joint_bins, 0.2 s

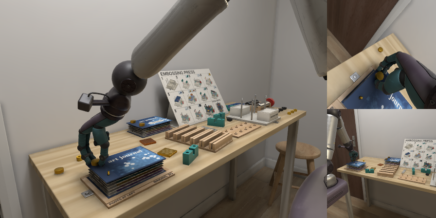R joints -13 31 12 102 -37 15 39, 567 217 63, -1 0 -100, 96 29 -1, 24, tips 15 29 124, 23 68 125, 6 69 125, -10 40 65, -22 39 58. Torso joints 586. Base. Camera 83 433 298, 71 -67 -21, -69 -72 -3

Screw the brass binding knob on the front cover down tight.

110 128 111 127 118 135 159 83 128 122 129 129 131 129 128 129 129 128 128 129 128 128 129 127 128 128 128
